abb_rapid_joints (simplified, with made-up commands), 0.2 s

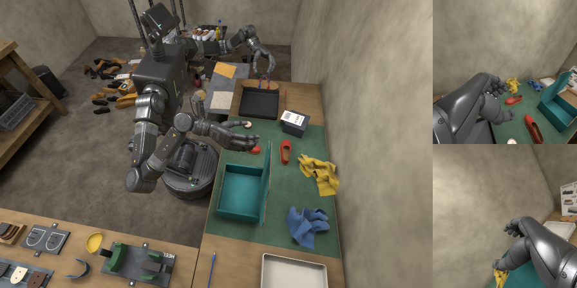R joints 20 69 17 136 36 -68 118, 470 -361 414, 85 46 -25, 51 -84 20, 73, tips 15 3 125, 21 91 126, 4 91 125, -12 92 122, -28 93 108. L joints 59 45 -29 115 77 -63 59, 491 97 325, 0 -79 -61, -98 13 -17, 45, tips 15 -17 124, 21 -77 125, 4 -78 125, -12 -77 122, -28 -81 109. Torso joints 265. Base. Camera 478 -822 981, -16 56 -81, 98 19 -5
T_ROB_R: MoveAbsJ [20.1,69.3,16.8,135.5,35.6,-67.6,117.7], v10, fine, tool0;
T_ROB_R: g_MoveTo 73.4;
T_ROB_R: Set_thumb [15.0,3.0,124.8];
T_ROB_R: Set_index [21.0,91.4,125.6];
T_ROB_R: Set_middle [4.1,91.2,125.3];
T_ROB_R: Set_ring [-12.4,91.7,121.6];
T_ROB_R: Set_little [-27.9,93.1,107.6];
T_ROB_L: MoveAbsJ [59.3,45.2,-28.8,115.0,76.8,-63.0,59.1], v10, fine, tool0;
T_ROB_L: g_MoveTo 45.4;
T_ROB_L: Set_thumb [15.2,-17.0,124.2];
T_ROB_L: Set_index [20.9,-77.0,125.3];
T_ROB_L: Set_middle [4.1,-77.7,125.1];
T_ROB_L: Set_ring [-12.4,-76.9,121.7];
T_ROB_L: Set_little [-27.5,-80.6,109.4];
Set_torso [265.0];
Set_base [0.0,0.0,0.0];

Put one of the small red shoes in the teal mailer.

T_ROB_R: MoveAbsJ [20.3,60.9,6.2,134.2,17.9,-52.7,112.0], v300, fine, tool0;
T_ROB_R: g_MoveTo 73.9;
T_ROB_R: Set_thumb [15.2,1.9,124.8];
T_ROB_R: Set_index [21.0,91.9,125.6];
T_ROB_R: Set_middle [4.0,91.5,125.3];
T_ROB_R: Set_ring [-12.4,91.5,121.7];
T_ROB_L: MoveAbsJ [54.3,47.7,-29.7,119.2,64.0,-63.0,73.9], v300, fine, tool0;
T_ROB_L: g_MoveTo 37.2;
T_ROB_L: Set_thumb [15.7,-25.0,123.2];
T_ROB_L: Set_index [21.0,-72.3,124.9];
T_ROB_L: Set_middle [4.1,-75.4,125.2];
T_ROB_L: Set_ring [-12.5,-74.9,121.7];
T_ROB_L: Set_little [-27.4,-77.0,109.2];
Set_base [-0.1,0.1,0.0];
